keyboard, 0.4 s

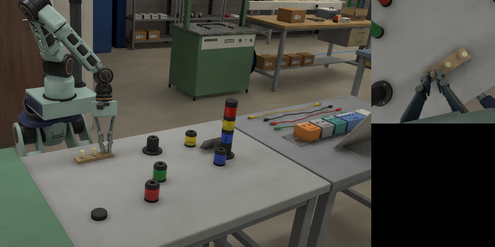R -255 747 1486, 10 95 -30, -96 1 -28, 15. Camera 787, 3 39 92, 100 -8 0

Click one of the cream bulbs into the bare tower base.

> d14 r34 w5 q10 x15
